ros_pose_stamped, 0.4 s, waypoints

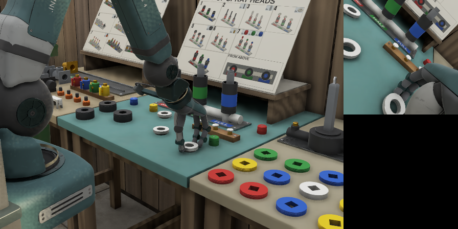R 484 -77 17, -1 0 -100, 98 -21 -1, 38, tips 15 19 125, 24 72 126, 6 72 125. Base. Camera -337 -580 413, 78 53 -32, 57 -82 1
pose: {position: {x: 0.4840, y: -0.0769, z: 0.0167}, orientation: {x: -0.778, y: -0.628, z: 0.002, w: 0.002}}
gripper: {position: 0.0382}
thumb: {thumb_x: 0.0152, thumb_y: 0.0190, thumb_z: 0.1246}
index: {index_x: 0.0238, index_y: 0.0719, index_z: 0.1255}
middle: {middle_x: 0.0063, middle_y: 0.0725, middle_z: 0.1252}
base: {forward: 0.0000, left: 0.0000, turn_left: 0.000}

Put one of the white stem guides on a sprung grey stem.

pose: {position: {x: 0.5113, y: -0.0748, z: 0.0622}, orientation: {x: -0.774, y: -0.633, z: 0.001, w: 0.002}}
gripper: {position: 0.0210}
thumb: {thumb_x: 0.0162, thumb_y: 0.0315, thumb_z: 0.1226}
index: {index_x: 0.0230, index_y: 0.0651, index_z: 0.1244}
middle: {middle_x: 0.0065, middle_y: 0.0668, middle_z: 0.1238}
